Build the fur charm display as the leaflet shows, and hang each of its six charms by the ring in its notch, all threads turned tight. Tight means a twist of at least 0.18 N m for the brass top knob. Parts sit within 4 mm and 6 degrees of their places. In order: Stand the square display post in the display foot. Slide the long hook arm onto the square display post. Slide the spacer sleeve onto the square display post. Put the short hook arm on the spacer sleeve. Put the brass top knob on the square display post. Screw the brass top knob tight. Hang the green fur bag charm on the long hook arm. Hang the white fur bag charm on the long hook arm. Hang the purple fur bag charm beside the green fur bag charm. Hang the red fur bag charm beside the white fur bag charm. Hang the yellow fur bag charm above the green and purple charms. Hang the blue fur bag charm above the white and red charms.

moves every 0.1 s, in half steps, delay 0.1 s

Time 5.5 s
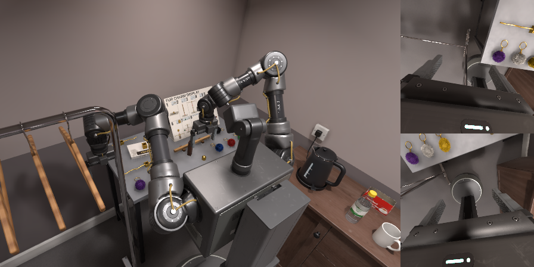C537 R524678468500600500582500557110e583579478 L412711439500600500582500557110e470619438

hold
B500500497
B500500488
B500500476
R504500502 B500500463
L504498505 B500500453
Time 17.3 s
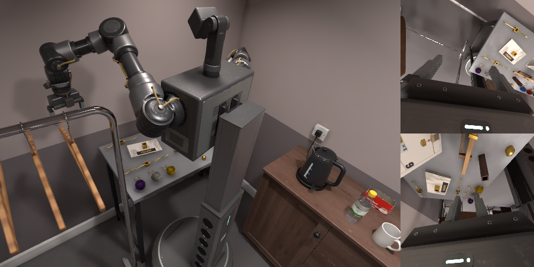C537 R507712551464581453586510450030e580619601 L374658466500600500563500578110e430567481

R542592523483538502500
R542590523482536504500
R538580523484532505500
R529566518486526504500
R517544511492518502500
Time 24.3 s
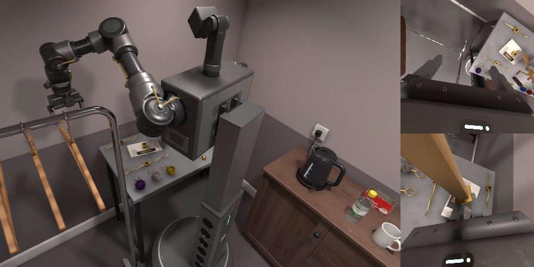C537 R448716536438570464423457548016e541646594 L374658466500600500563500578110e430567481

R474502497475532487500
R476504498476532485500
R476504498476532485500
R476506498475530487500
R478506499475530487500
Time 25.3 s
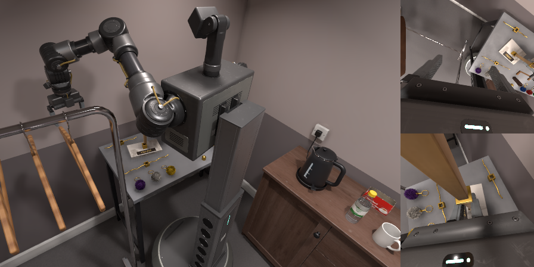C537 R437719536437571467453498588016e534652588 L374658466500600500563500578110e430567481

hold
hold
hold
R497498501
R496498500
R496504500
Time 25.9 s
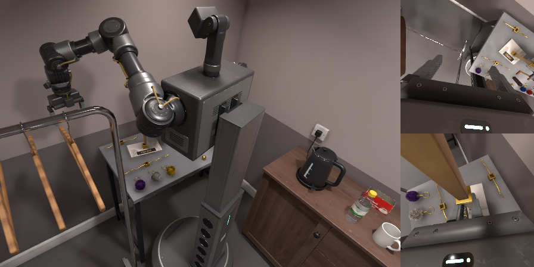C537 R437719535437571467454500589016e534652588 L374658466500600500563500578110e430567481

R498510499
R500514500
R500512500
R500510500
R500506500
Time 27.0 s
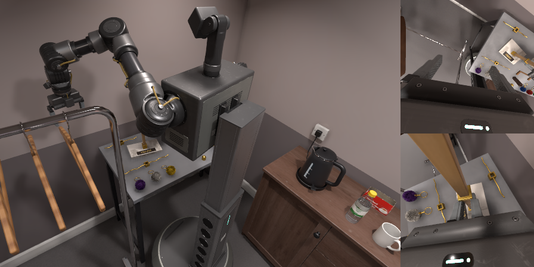C537 R436722536437571467454500589015e533654587 L374658466500600500563500578110e430567481

R501532498
R500524500
R500516500
R500510500
hold
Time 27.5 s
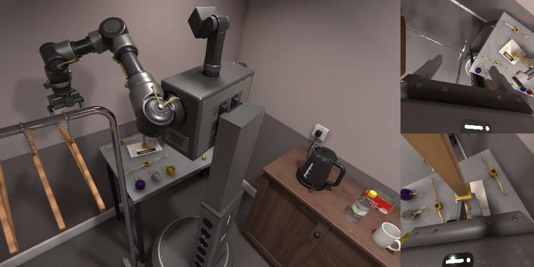C537 R436728535437571467454500589015e533657585 L374658466500600500563500578110e430567481

hold
R500504500
R500506500
R500508500
Re495496502
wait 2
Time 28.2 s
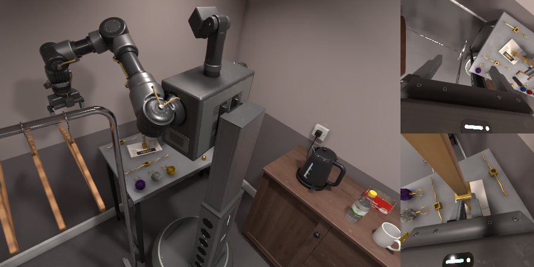C537 R437728535437570467454500589015e533657585 L374658466500600500563500578110e430567481

hold
R500508500501500498515
hold
hold
hold
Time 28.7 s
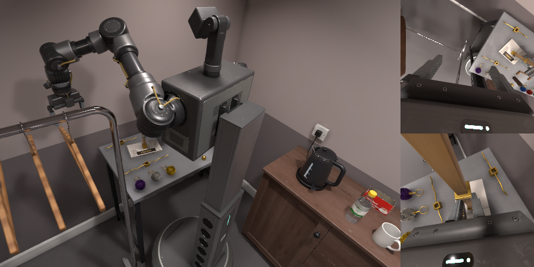C537 R437729535437571467454500589027e533657585 L374658466500600500563500578110e430567481

hold
R500498500
R509488505
R521474512
R544460515501496498508
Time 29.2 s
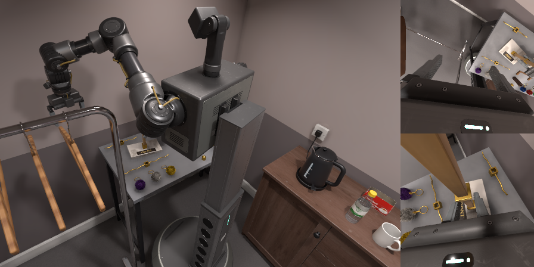C537 R438727536437571468454500589030e534656586 L374658466500600500563500578110e430567481

R568454512501490494500
R579476489502484492500
R570518452503480490500
R553554415503478490500
R535566398502482492500
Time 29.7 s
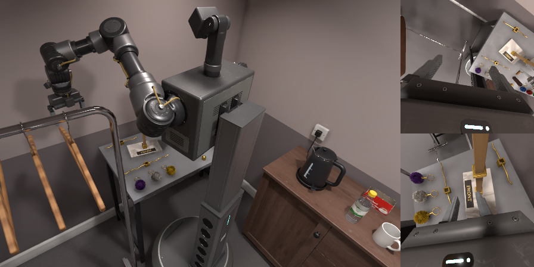C537 R454726530446575462443501582038e541654589 L374658466500600500563500578110e430567481

R524562402502486496500e476550461
R518554417502492501500e484548462
R515540440501496503500e494538469
R512526461501498503500
R504512480501500503500
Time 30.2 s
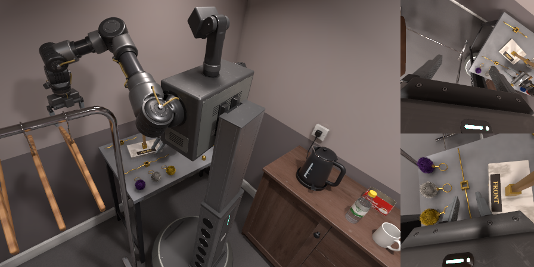C537 R458738512450576459438501578038e537663582 L374658466500600500563500578110e430567481

R499506493
R499502497
R500500500
hold
hold
hold
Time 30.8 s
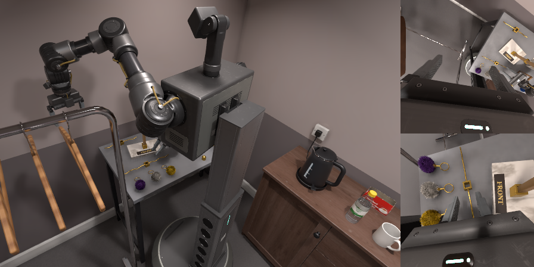C537 R459739510449576459438500578038e538665580 L374658466500600500563500578110e430567481

R487516491
R472534480499500502500
R459554466
R456562464
R459556466
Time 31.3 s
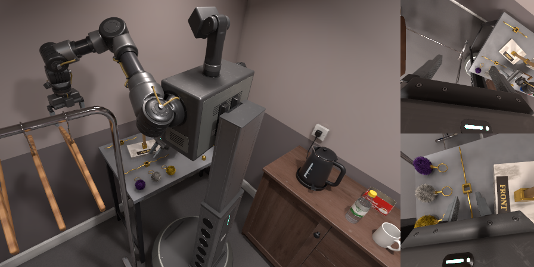C537 R454745507448575459438500578038e534669575 L374658466500600500563500578110e430567481

R471542475
R481528485
R487520491500500500500
R494512494
R496506495
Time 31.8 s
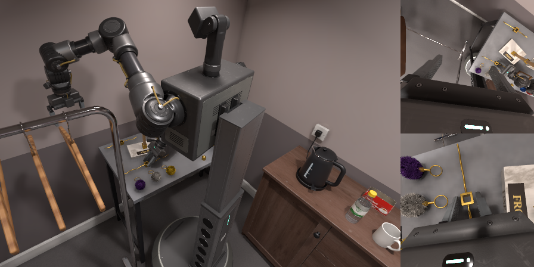C537 R447755501448575459438500578038e527675566 L374658466500600500563500578110e430567481

hold
hold
hold
R502500501500500500462
hold
hold
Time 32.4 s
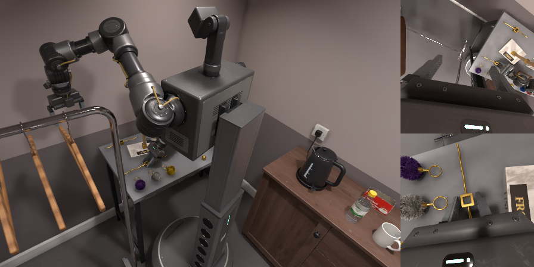C537 R446756501448575459438500578033e526676565 L374658466500600500563500578110e430567481

hold
hold
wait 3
R500470500e495484518
R499438502e494472531
R499404506500504500500e497460544
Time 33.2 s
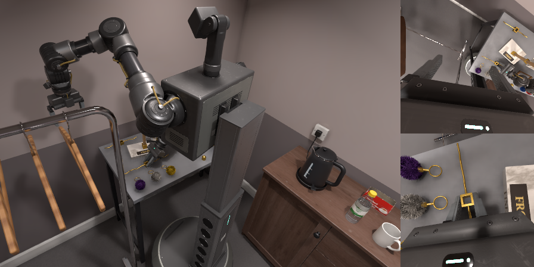C537 R446754501448575459438500578027e526675566 L374658466500600500563500578110e430567481

R500388509500506500500e497454546
R498376517500506500500
R497376521500506500500
R498378524500506500500
R497378526500508500500e479428543
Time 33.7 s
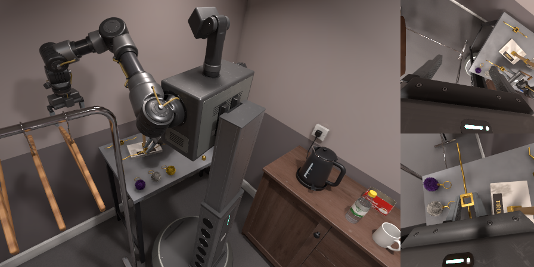C537 R446727504447575461441500581027e525663578 L374658466500600500563500578110e430567481

R495378527500508500500e471418541
R494378528500508500500e468410537
R493378530500508500500e468404533
R492380535500508500500
R490384543501508498500
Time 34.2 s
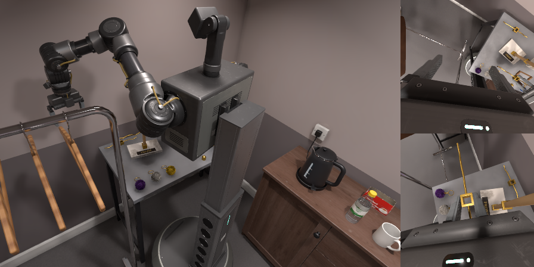C537 R445695512443575466448499585027e518638589 L374658466500600500563500578110e430567481

R486390550499508497500
R485408553498508499500
R486428551498506499500
R491456541500506500500
R494476528
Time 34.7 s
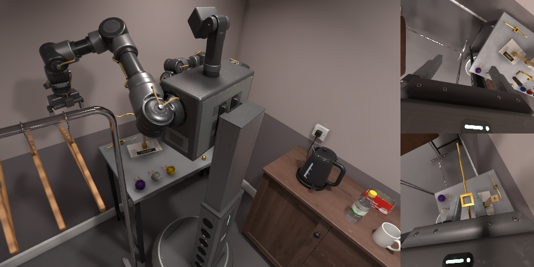C537 R442672524442575469453500588027e520620595 L374658466500600500563500578110e430567481

R497492514
hold
hold
hold
R489500519
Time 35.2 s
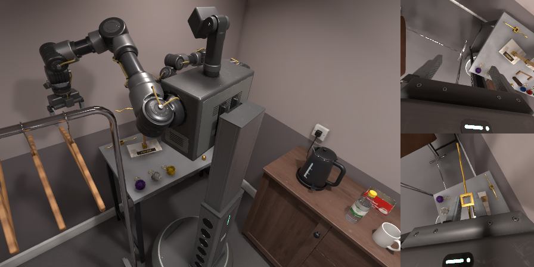C537 R442670526442575470454500589027e521620595 L374658466500600500563500578110e430567481

R481502540500502500500
R477506547
R483510536e513502505
R488512523e511502506
R493512512
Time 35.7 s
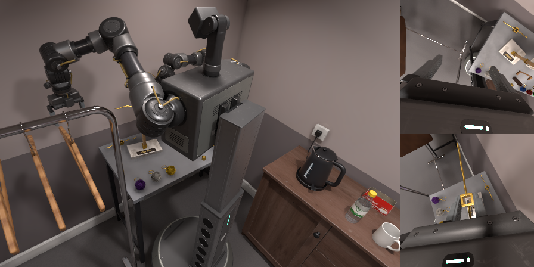C537 R438672534442575470455500589027e523620596 L374658466500600500563500578110e430567481

R497514505
R499514502
R500516500
R500514500
R500512500
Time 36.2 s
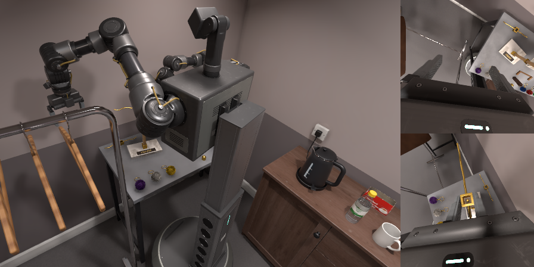C537 R437676536441575470455500589027e524622596 L374658466500600500563500578110e430567481

R501508498
R501506498
hold
hold
hold
R502524501
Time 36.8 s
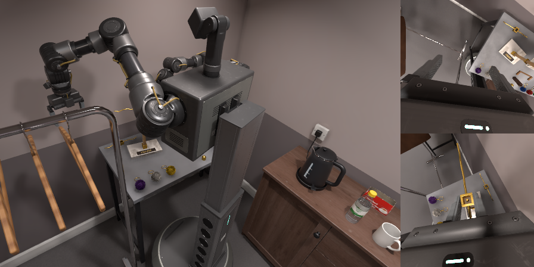C537 R437677536441575470455500589027e524624596 L374658466500600500563500578110e430567481

R502552501
R503580499498500499500
R500588500
R500596500
R500592500e513554484
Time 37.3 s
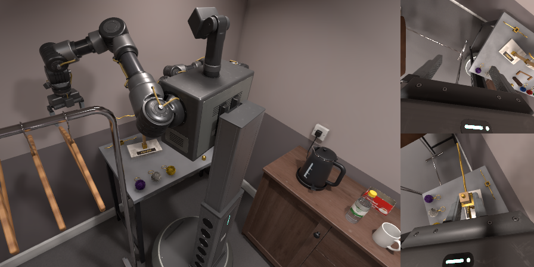C537 R437693536442576470455501589027e527637593 L374658466500600500563500578110e430567481

R503584499
R503572499
R502554501
R500536500
R500520500
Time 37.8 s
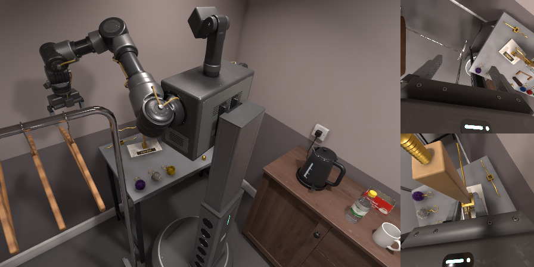C537 R437710536442576470455501589027e529646590 L374658466500600500563500578110e430567481

R501512498
hold
hold
hold
hold
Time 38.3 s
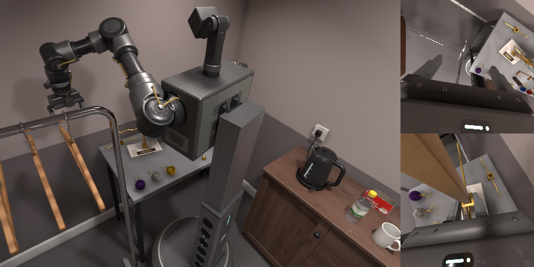C537 R437713535441575470455501589027e529648589 L374658466500600500563500578110e430567481

R500502500500500500511
hold
hold
hold
R509486505
R526464514
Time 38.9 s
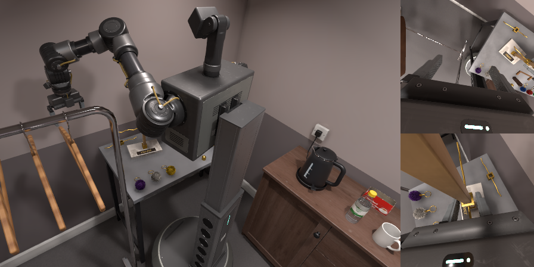C537 R437714536441575470455501589038e529648589 L374658466500600500563500578110e430567481

R549444522499496502500
R568436526496492503500
R588446523494482506500
R607470517491474509500e613468530
R619496513490468510500
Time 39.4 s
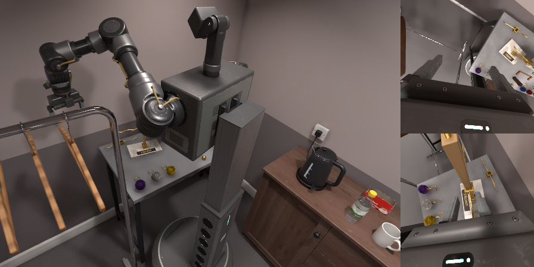C537 R449702540442574466450501587038e543640596 L374658466500600500563500578110e430567481

R623512508489466512500
R623526508490464510500
R619534508490464510500
R615544511491464509500
R611552513491464509500
